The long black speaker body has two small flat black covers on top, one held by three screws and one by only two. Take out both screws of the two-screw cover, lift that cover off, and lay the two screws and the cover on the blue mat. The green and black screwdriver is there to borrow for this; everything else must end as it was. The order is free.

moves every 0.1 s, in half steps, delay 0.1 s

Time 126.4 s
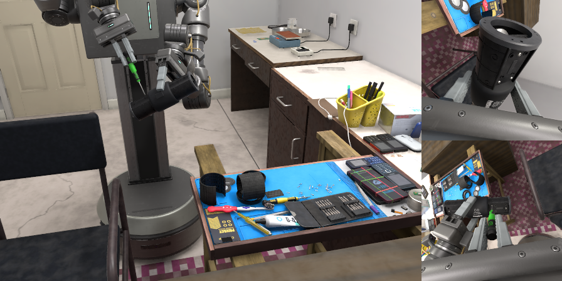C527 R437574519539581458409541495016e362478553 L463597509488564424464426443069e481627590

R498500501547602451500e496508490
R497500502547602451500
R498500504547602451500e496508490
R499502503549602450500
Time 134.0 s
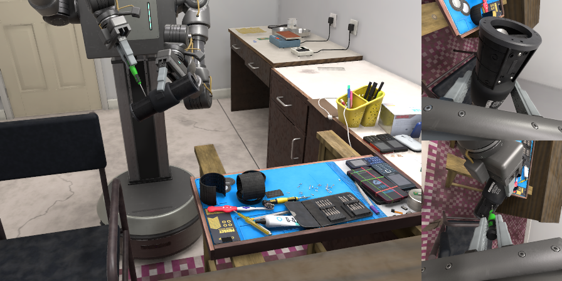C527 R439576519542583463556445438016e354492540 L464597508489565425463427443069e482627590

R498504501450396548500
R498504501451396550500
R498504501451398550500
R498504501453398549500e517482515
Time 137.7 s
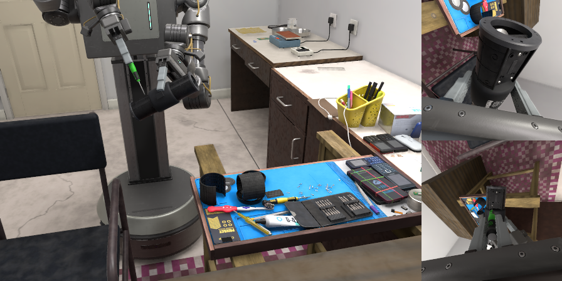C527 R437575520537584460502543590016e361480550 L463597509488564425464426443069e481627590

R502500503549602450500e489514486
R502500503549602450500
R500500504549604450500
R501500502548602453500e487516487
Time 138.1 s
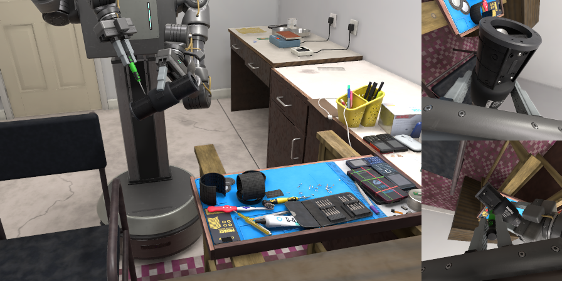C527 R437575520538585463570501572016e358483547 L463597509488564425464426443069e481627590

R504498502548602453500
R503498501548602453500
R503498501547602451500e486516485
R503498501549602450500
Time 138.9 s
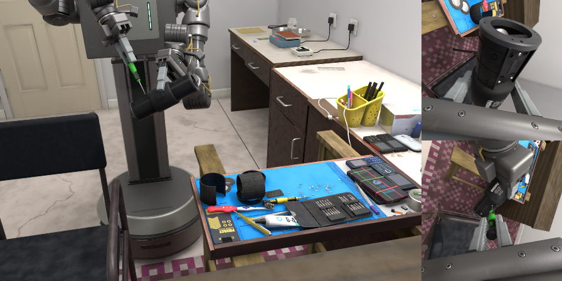C527 R438574520542583463553445435016e353490542 L463597509488564425464426443069e481627590

R502500499547602451500
R499500498550604452500e500512493
R499498498549604450500
R499498498550604452500
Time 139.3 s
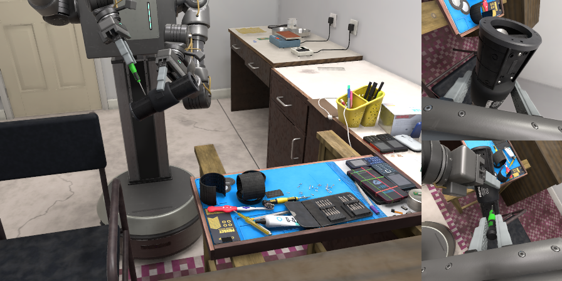C527 R438574520543582461480467408016e353493540 L463597509488565425464426443069e481627590

R499500498545596455500e504508495
R499498498530562469500
R500498500513528487500
hold
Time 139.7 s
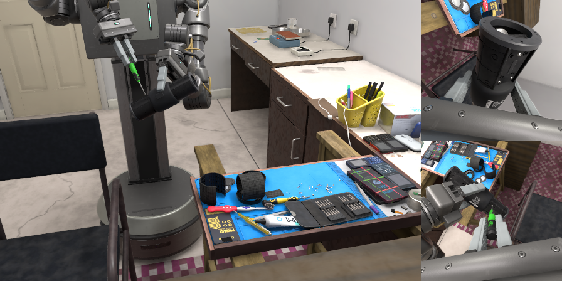C527 R438574519542581459430501429016e353494539 L463597509488565425464426443069e481627590

hold
hold
R502502499
R502504496
R501504497
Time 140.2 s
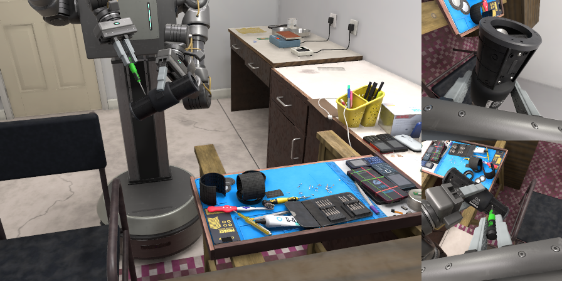C527 R438574519542581459429501430016e353494539 L463597509488565425464426443069e481627590

R497504499
R498502501
R501500502
R499500503
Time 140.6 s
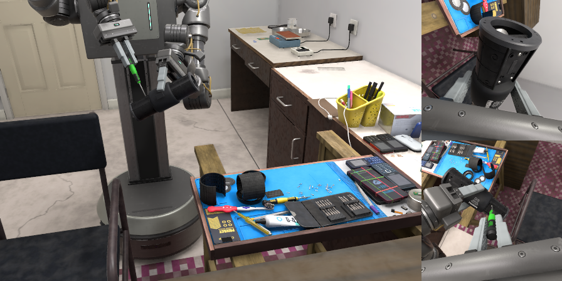C527 R438575519542581459429501429016e353495538 L463597508488565425464427443069e482627590

hold
R499500503
R501500502
hold
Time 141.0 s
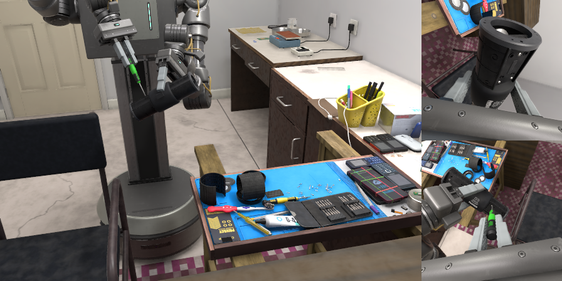C527 R438575519542581459429501430016e354495539 L463597509488565425464427443069e481627590

R499502503
R500502500
R501502497
R502502496
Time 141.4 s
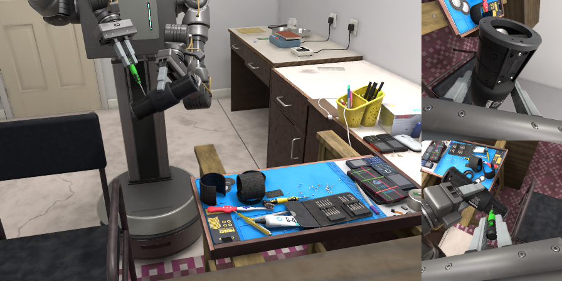C527 R438575519542581459429501429016e354495539 L464597509488565425464427443069e482627590

hold
hold
R500500500499500498500
hold
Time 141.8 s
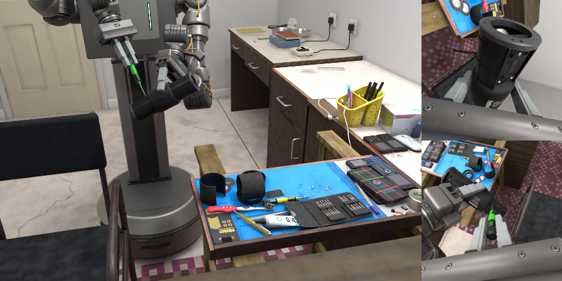C527 R439575519541581459429501429016e354495538 L464597508489565425464427443069e482627590

R500502500
R502500499
R504496500
R503496501
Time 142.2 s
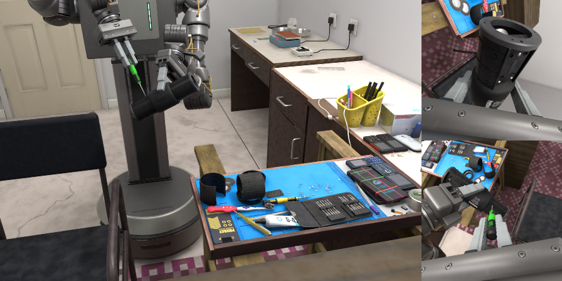C527 R438575519542581459429501429016e353495538 L464597508489565424464427443069e482627590

R498498501
hold
R500498500
hold
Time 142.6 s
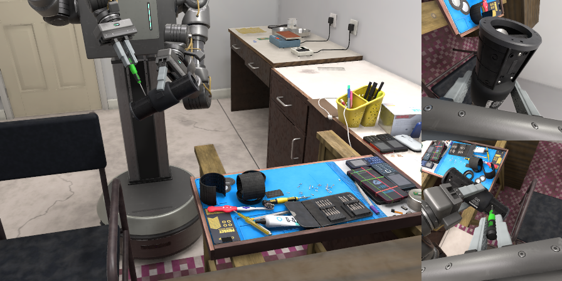C527 R438575519542581459429501429016e353495538 L463597509488564424464426443069e481627590

R501500502
hold
R501500502
hold
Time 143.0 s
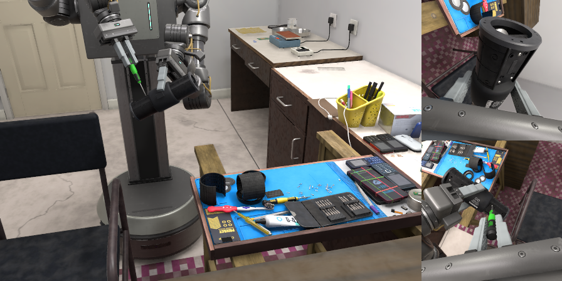C527 R439575519542581459429501429016e354495538 L463597509488564425464426443069e481627590

R499500503
R498500501
R502502499
hold
hold
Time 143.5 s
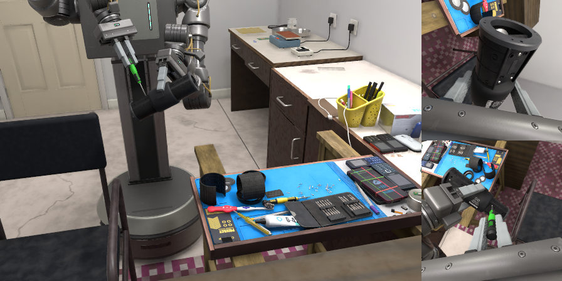C527 R439575519542581459429501429016e353495538 L463597509488565425464426443069e481627590

hold
hold
hold
R502502499480462517500e502494503
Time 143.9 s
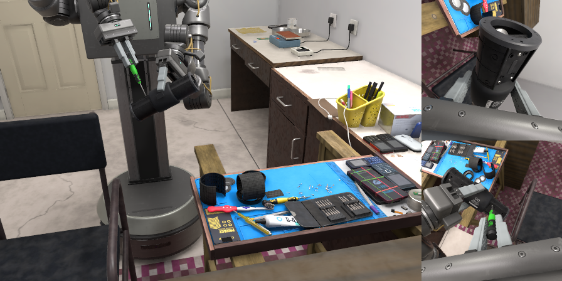C527 R439575519542581459429501430016e354495538 L464597508489565425464427443069e482627590

R503502501463424535500
R504502502452400547500
R504502502450398548500e502490506
R502502503450396548500
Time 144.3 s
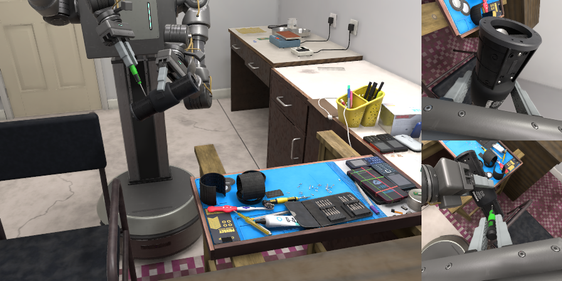C527 R439576519543582461473470408016e354494539 L464597508489565425464427443069e482627590

R502502503450396548500
R502502503450396548500e506486510
R501502502450396548500
R499502503450396548500
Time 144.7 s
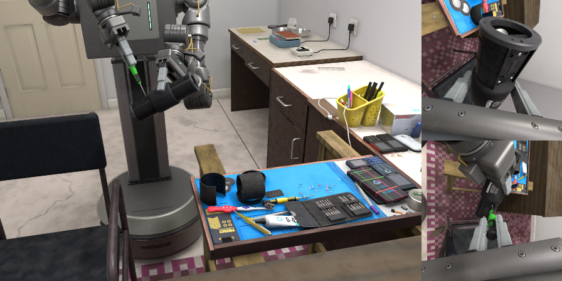C527 R439576519542583463547445431016e354492541 L464597508489565425464427442069e482627590

R499504503450396548500e512484511
R498504501452398547500
R498502501453398549500
R498502501451396550500e517482515
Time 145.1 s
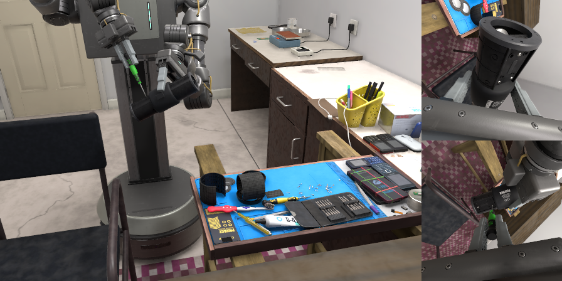C527 R439576520540584464590457499016e356488543 L464597508489565425463427442069e482627590

R499502498450396548500
R499502498450396548500e516480518
R499502498451396550500
R499502498451396550500
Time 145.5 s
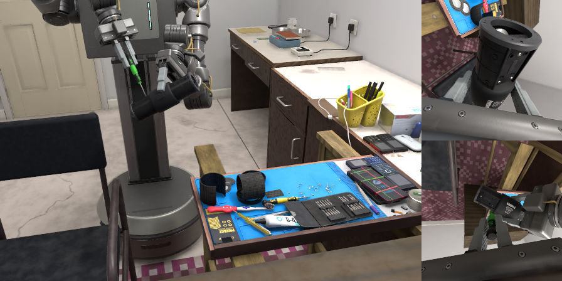C527 R438576520538585463573497568016e359485546 L464597508489565425464427442069e482627590

R499502498450396548500e515484516
R499500498450396548500
R499500498450396548500
R501500497451396550500
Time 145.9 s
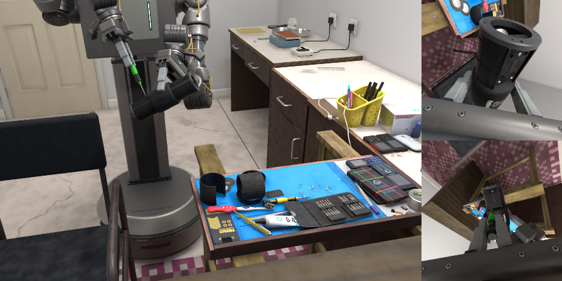C527 R438576519537584460508540591016e362481550 L464597508489565425464427443069e482627590

R502500496451398550500e514486515
R502500496450398548500
R502500499450396548500
R502500499450396548500e495504496
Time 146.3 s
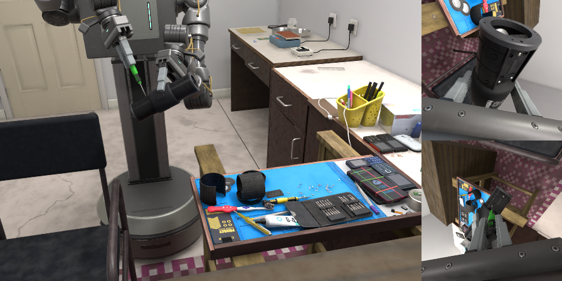C527 R438576519538583458437556554016e364479552 L464597508489565424464427442069e482627590

R503500498451398550500
R503500498450398548500
R504500500454404546500
R503500501467436530500
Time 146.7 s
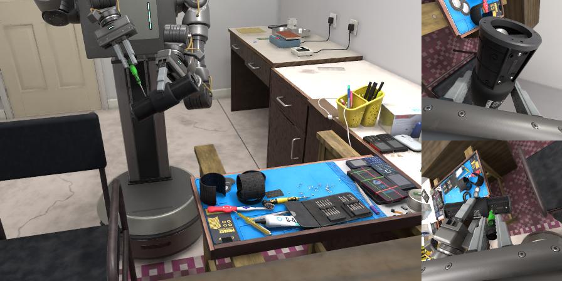C527 R438576518540581458408536482016e363479553 L464597508489565425464427442069e482627590

R503500501485470514500
hold
hold
R502502499
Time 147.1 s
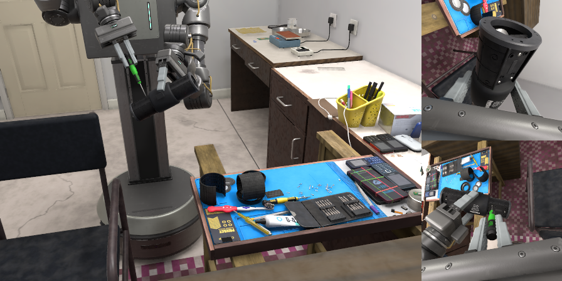C527 R438575519541581458411524460016e363478553 L464597508489565424464427443069e482627590

R500498500
R496492505
R494490506510522489500
R495492503528558473500
R497496502542588459500e498502497
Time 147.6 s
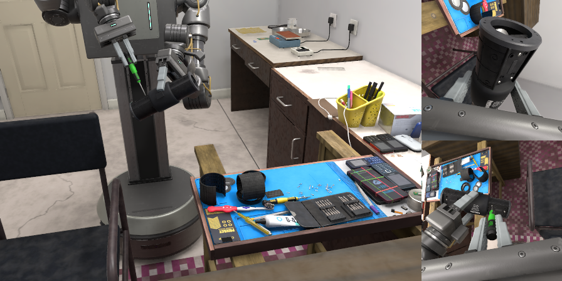C527 R438574519541581458410527464016e362478553 L463597509488564424464426443069e481627590

R496500500546600454500
R497500502547602451500
R498500504549602450500e496510490
R497500502549602450500
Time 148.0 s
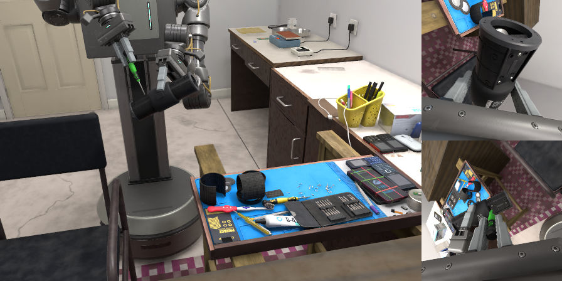C527 R437574519538582458422553532016e361479552 L463597509488564425464426443069e481627590

R499500503548602453500
R499502503550604452500e495512489
R500502504549602450500
R500500504547602451500
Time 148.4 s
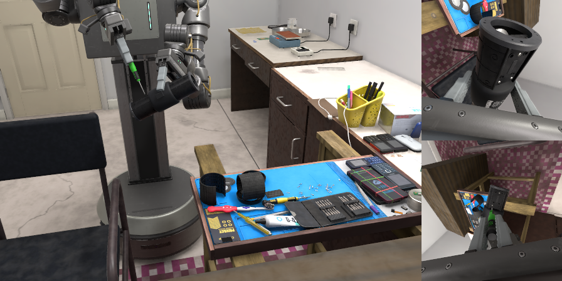C527 R437574520536584460483549586016e360481550 L463597509488565425464426443069e481627590

R500500504547602451500
R500500504548602453500e490514488
R502500503550602452500
R502500503550602452500
